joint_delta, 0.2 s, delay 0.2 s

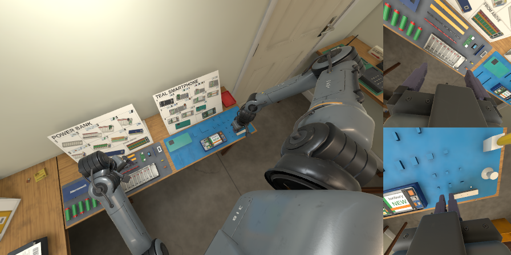R joints 13 86 -74 103 -30 -16 126, 192 -507 55, 0 0 -100, -48 -88 0, 10. L joints 17 -7 -16 94 -6 -112 23, 495 87 221, 0 0 -100, 0 -100 0, 94. Torso joints 594. Base. Head -52 66. Camera 197 -47 901, 25 -32 -91, -79 -62 0

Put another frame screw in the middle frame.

R466493481388564589441500 L500501500500500500500500 B500500500
